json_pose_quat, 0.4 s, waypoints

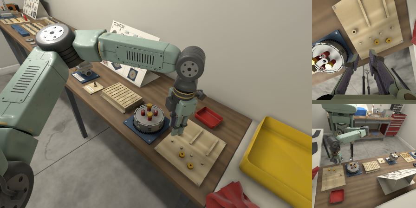R 685 -40 132, 0 0 -100, -30 -95 0, 28. Base. Camera 378 -246 547, 52 54 -66, 76 -64 8
{"arm": {"position": [0.685, -0.040, 0.132], "rotation": [0.001, 0.988, -0.153, -0.001], "gripper": 0.028}, "base": [0.000, 0.000, 0.000]}

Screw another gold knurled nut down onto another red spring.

{"arm": {"position": [0.689, -0.085, 0.093], "rotation": [0.002, 0.970, 0.244, -0.002]}}
